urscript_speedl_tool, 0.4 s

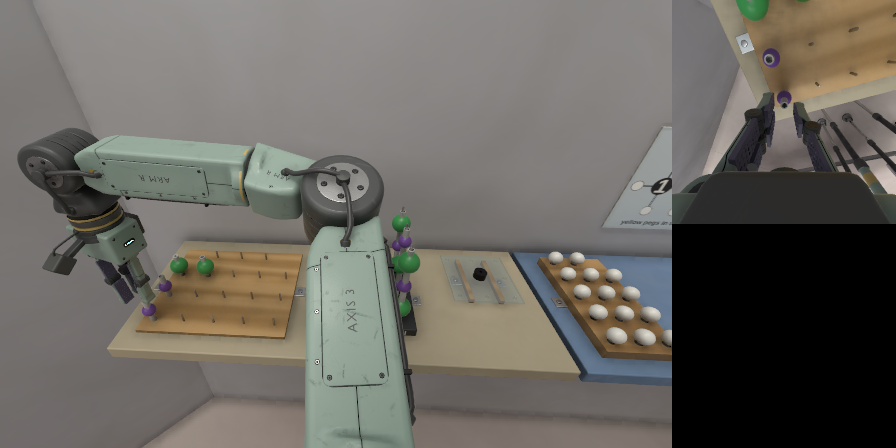R -348 413 378, 1 100 0, 94 0 -35, 24. Camera 501, 0 58 81, 100 0 0

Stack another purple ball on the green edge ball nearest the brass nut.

speedl(in_tool([0.000, 0.000, 0.012, 0.00, 0.00, 0.00]), a=5)
rq_move(204)
